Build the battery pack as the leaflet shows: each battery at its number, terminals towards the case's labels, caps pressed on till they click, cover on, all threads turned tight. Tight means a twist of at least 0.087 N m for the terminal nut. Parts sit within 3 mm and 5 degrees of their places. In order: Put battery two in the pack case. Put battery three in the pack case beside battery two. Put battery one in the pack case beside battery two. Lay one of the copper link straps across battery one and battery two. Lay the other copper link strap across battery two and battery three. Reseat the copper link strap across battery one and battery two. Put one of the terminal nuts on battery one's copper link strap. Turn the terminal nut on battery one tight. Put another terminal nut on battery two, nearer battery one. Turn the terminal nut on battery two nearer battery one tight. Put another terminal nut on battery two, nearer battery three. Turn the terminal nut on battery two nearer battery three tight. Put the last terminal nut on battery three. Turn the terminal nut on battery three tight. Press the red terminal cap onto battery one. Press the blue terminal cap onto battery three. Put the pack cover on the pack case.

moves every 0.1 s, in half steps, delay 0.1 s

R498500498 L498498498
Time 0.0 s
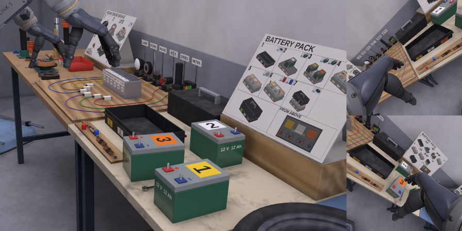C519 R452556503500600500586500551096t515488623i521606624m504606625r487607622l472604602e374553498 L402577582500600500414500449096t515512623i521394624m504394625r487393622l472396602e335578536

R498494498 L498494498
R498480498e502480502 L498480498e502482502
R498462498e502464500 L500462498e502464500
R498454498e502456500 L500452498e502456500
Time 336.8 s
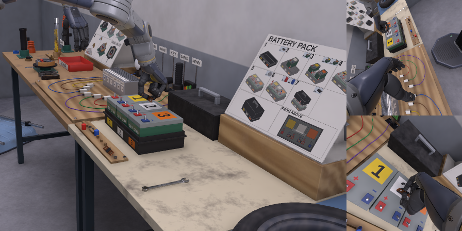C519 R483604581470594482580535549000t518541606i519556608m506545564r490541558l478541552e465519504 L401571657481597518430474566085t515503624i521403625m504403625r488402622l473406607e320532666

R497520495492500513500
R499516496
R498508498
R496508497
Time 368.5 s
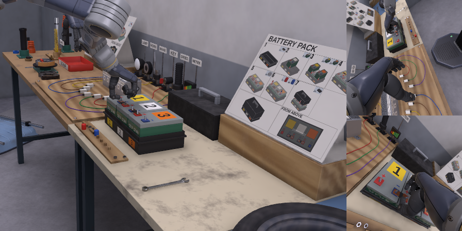C519 R464605585500600500587500550013t517527607i517567608m507544574r491540566l479539559e463526501 L401571657481597518430474566085t515503624i521403625m504403625r488402622l473406607e320532666

R498500498t500501499i500499499
R500506498500496500500t500501500
R500512498500494500500i500499500
R498514498500494500500
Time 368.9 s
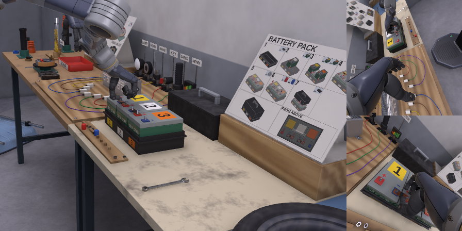C519 R464606585500600500586500552012t518528606i517566607m507544574r491540566l479539559e463527501 L401571657481597518430474566085t515503624i521403625m504403625r488402622l473406607e320532666

R498512498
R498510498
R498510498
hold
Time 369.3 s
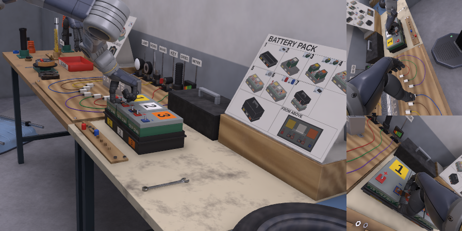C519 R464609585500600500585500553012t518528607i517566608m507544574r491540566l479539559e462528500 L401571657481597518430474566085t515503624i521403625m504403625r488402622l473406607e320532666

hold
hold
Rt500504500i501495500
hold
Rt500504500i501495500
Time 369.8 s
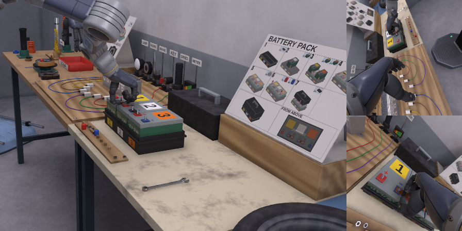C519 R464610585500600500585500553009t518530607i518564608m507544574r491540566l479539559e462528500 L401571657481597518430474566085t515503624i521403625m504403625r488402622l473406607e320532666

Ri500495500
Ri500495500
Rt500499499i500498499
Rt501502498i501497497m500500498r500500498l500500498
Rt500502498m500500497r500500497
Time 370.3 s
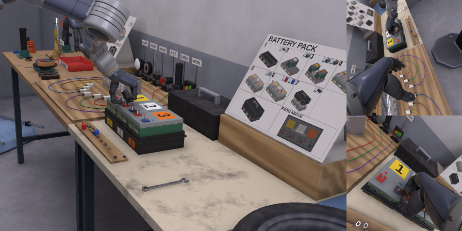C519 R464610585500600500585500553005t518531607i518559609m507544574r491540566l479539559e462528500 L401571657481597518430474566085t515503624i521403625m504403625r488402622l473406607e320532666

R498498500t500505498i501495498m500500497l500500497
R498492500m500500497r500500497
R500486498t500505498i501493498m500500497r500500497l501501498
R500484498t500506497i501493497m500500497l501501498e506484501
